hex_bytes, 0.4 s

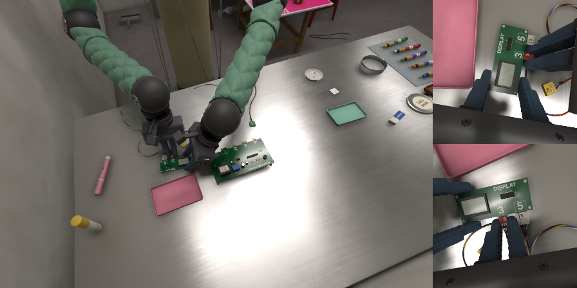R -162 578 327, 6 97 -25, -98 0 -21, 9. L -112 576 300, -52 85 -10, -19 -1 98, 39. Camera 596, -4 85 53, 100 4 0

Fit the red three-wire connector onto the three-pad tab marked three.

7607FB7CC800800800FFF7FF800800807809804BED
